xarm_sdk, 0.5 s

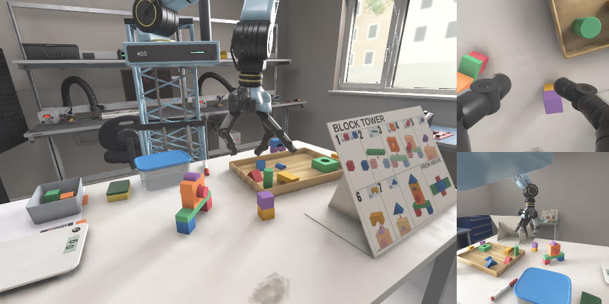R 520 250 174, -10 -4 -99, 11 99 -6, 47, tips 0 -36 176, 30 123 158, 0 34 178, -30 125 157. Camera 1123 102 376, -94 15 -32, 17 99 -4
arm.set_servo_cartesian([520.1, 249.7, 174.5, -176.8, -5.6, 173.1])
arm.set_gripper_position(260)
arm.move_thumb(0.0, -36.2, 175.8)
arm.move_index(30.3, 123.2, 158.5)
arm.move_middle(0.0, 33.7, 177.9)
arm.move_ring(-30.3, 124.5, 157.1)

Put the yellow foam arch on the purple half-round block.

arm.set_servo_cartesian([479.9, 368.6, 157.6, -177.6, -11.1, 191.0])
arm.move_thumb(0.0, -36.1, 175.8)
arm.move_index(30.3, 125.2, 156.4)
arm.move_middle(0.0, 33.9, 177.8)
arm.move_ring(-30.3, 124.7, 157.5)
